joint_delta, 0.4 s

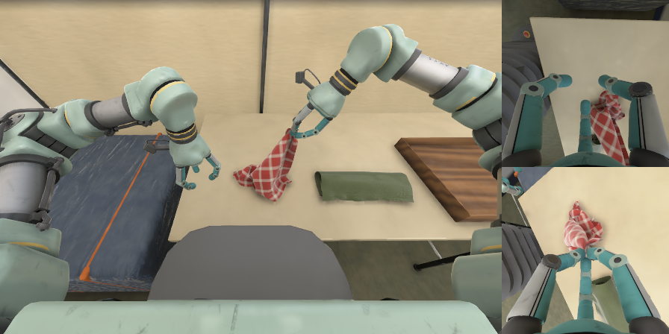R joints 97 45 -82 98 -94 93 -94, 505 -136 211, -1 49 -87, 50 -75 -43, 2, tips 0 -8 147, 8 5 147, -8 5 147. L joints 86 37 -73 125 -132 131 72, 391 146 141, 0 0 -100, 85 52 0, 47, tips 0 31 146, 27 -16 146, -28 -16 146. Torso joints 278. Base. Head 0 50. Camera 103 -1 528, 64 0 -77, 0 -100 0

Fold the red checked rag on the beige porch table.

R460418461331468473400498t500513493i484491490m515490490 L491367490456467509601501t500500500i500500500m500500500 B500500500
